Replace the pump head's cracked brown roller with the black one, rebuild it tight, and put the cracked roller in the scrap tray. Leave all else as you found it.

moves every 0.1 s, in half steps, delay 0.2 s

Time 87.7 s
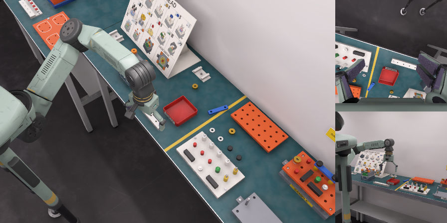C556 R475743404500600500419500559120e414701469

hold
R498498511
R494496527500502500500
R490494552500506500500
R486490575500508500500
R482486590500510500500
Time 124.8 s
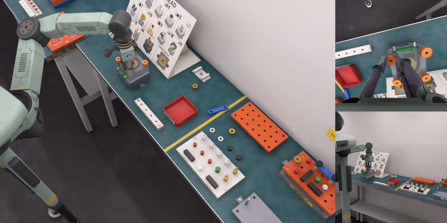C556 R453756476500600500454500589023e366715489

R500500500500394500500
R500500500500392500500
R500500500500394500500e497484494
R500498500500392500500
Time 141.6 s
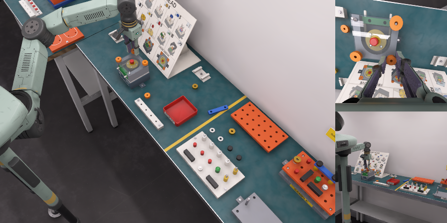C556 R457757505500600500427500568023e370716489

R498500500500394500500
R498500500500394500500e499472492
R498500500500390500500
R500500500498392500500
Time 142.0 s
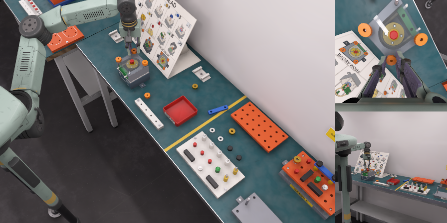C556 R457757505500600500400500495023e369712488

R500500500498390500500
R500500500500392500500
R500500500500394500500e500500500
R500500500500392500500
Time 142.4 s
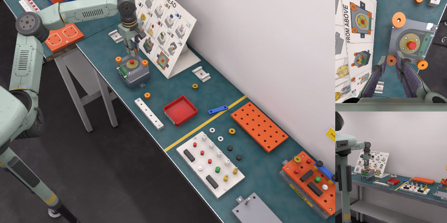C556 R457757505500600500437500422023e369706486

R500500500500394500500e504502501
R500500500498394500500e502506502
R502500500498394500500
R502500500500392500500e502504502
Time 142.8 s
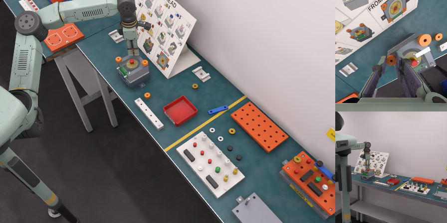C556 R457757505500600500514500401023e369706486

R502500500500394500500
R502500500500392500500e500498500
R502500502500392500500e501508504
R502500502500394500500
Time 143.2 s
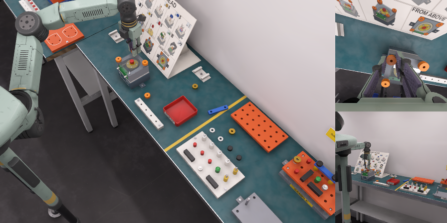C556 R456757505500600500581500441023e369705485

R502500502500392500500e501492496
R502500502500392500500e502506502
R502500502500394500500
R500500502500394500500e500500500
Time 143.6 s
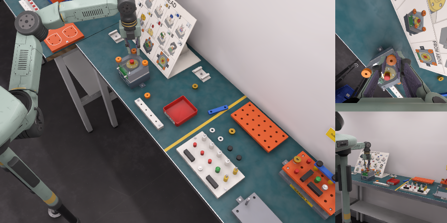C556 R456757505500600500598500519023e369705485

R500500502500394500500e500506502
R500500502500412500500
R500500502500454500500
hold
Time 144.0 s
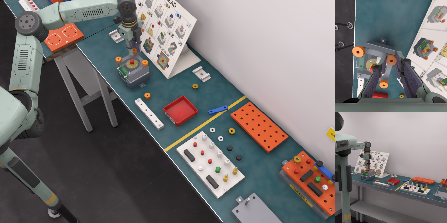C556 R457757505500600500554500584023e369706486

hold
R500500502500500500510
R500500502500500500509
hold
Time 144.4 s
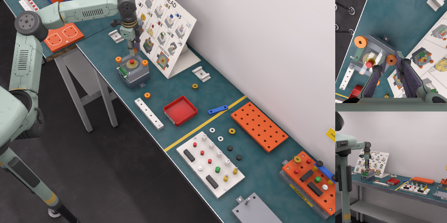C556 R457757505500600500536500593023e369705485

R500498500500502500500
R500500500500506500500
R500500500500542500500
R500500500500584500500
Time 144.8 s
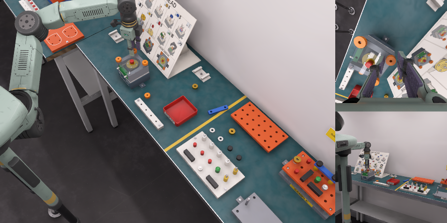C556 R457757505500600500536500593032e369705485

R500500500500602500500
R500500500500608500500
R500500500500608500500
R500502500500606500500
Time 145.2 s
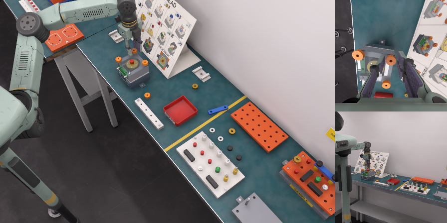C556 R457757505500600500577500564032e369708486

R500502500500608500500
R500500500500608500500
R500500500500606500500
R500500500500606500500e505524507
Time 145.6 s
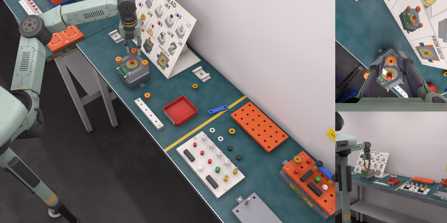C556 R457757505500600500599500486032e370712488

R500500500500606500500e503512504
R500500500500606498500e498492498
R500500500500606500500
R500500500502606500500
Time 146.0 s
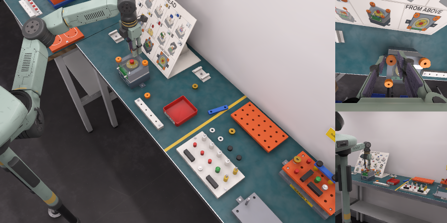C556 R457757505500600500558500418032e370716489

R500500500500606500500e498502500
R500500500500608500500e495490497
R500500500500608500500
R500500500500608500500
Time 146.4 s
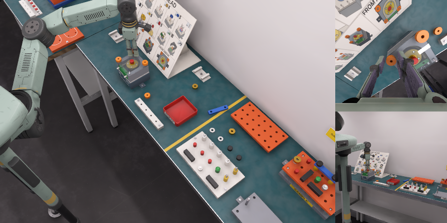C556 R457757505500600500481500402032e370716489

R500500500500608500500e498502500
R500500500500608500500e497488496
R500500500500606500500
R500500500500608500500
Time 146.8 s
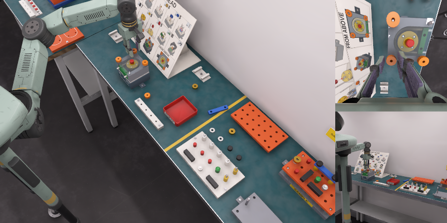C556 R457757505500600500415500447032e370716489

R500500500500606500500e498500500
R500500500500608500500e500490498
R500500500500606500500
R500500500500602500500
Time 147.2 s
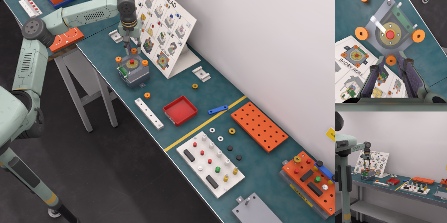C556 R457757505500600500403500526032e370716489

R500500500500568500500
R500500500500524500500
hold
hold
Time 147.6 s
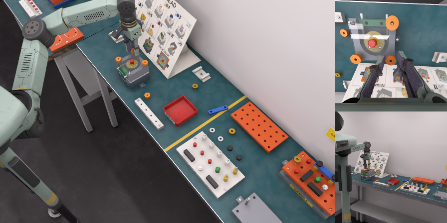C556 R457757505500600500442500581032e370717489

R500500500500500500482
hold
hold
hold
hold
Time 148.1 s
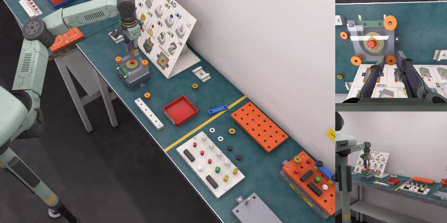C556 R457757505500600500443500582027e370717489

hold
hold
hold
R500500500500478500500
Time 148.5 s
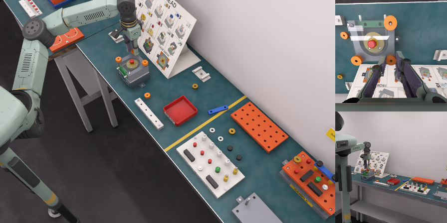C556 R457757505500600500443500582023e370717489

R500500500500436502500
R500500500500406502500
R500500500500396500500
R500500500500392500500
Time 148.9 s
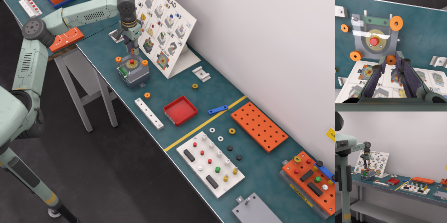C556 R457757505500600500426500567023e370716489

R500500500500394500500e497474492
R500500500500392500500
R500500500500394500500
R500500500500392500500
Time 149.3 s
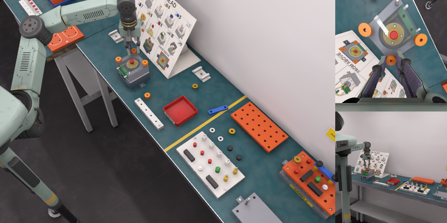C556 R457757505500600500400500493023e369712488

R500500500500392500500
R500500500498394500500
R500500500498392500500e501490496
R500500500500394500500e502500500
